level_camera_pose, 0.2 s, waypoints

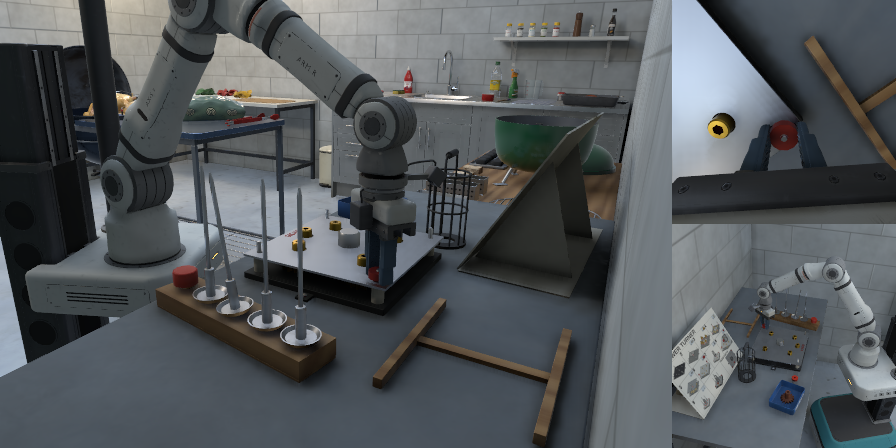R 70 306 696, 0 100 0, 44 0 -90, 29. Base. Camera 356, 0 31 95, 100 -1 0
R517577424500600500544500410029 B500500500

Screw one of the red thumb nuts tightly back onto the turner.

R517576424500600500498500400000
